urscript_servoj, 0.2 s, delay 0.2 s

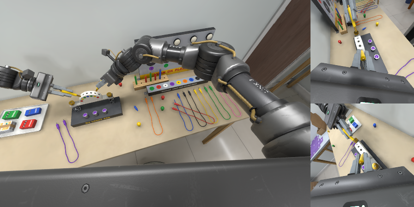R joints 80 -4 -89 71 -38 9 94, 523 243 191, -6 80 -60, 93 -17 -32, 11. L joints 72 70 -80 88 -60 43 6, 490 387 174, 7 -80 -60, -93 16 -32, 11. Torso joints 757. Base. Camera 120 -3 639, 54 -2 -84, -4 -100 0
servoj([1.3979, -0.0778, -1.5611, 1.2331, -0.6603, 0.1632, 1.6360]) # right
rq_move(230) # right
servoj([1.2585, 1.2302, -1.3906, 1.5339, -1.0388, 0.7545, 0.1089]) # left
rq_move(230) # left
set_torso([0.757])
set_base([0.000, 0.000, 0.0000])

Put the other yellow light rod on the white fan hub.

servoj([1.3978, -0.0768, -1.5608, 1.2350, -0.6602, 0.1624, 1.6364]) # right
rq_move(254) # right
servoj([1.2402, 1.2244, -1.3868, 1.5435, -1.0166, 0.7412, 0.1205]) # left
rq_move(255) # left
